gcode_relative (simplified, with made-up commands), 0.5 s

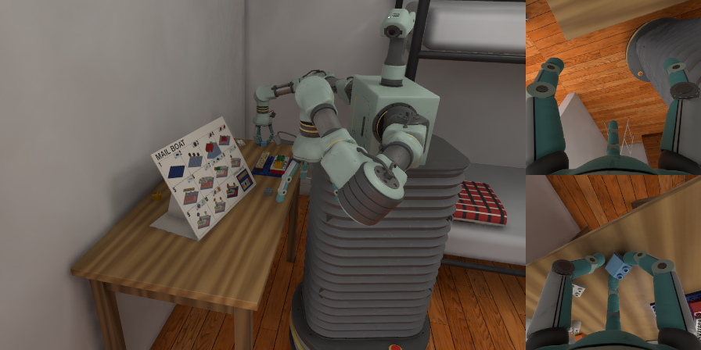R 383 -658 21, 0 0 -100, -34 94 0, 34, tips 0 -23 147, 23 13 147, -22 13 147. L 300 285 258, 0 0 -100, 0 -100 0, 142, tips 0 82 147, 71 -41 147, -71 -41 147. Base. Camera 447 1121 714, -4 -89 -44, -100 3 2

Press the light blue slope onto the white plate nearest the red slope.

T1 G91 G1 X0.0 Y0.0 Z0.0 A0.0 B0.0 C0.0 S3.2
T1 M100 (thumb) 0.0 16.6 -9.8
T1 M100 (index) -23.6 -13.3 -16.6
T1 M100 (middle) 23.4 -13.7 -16.5
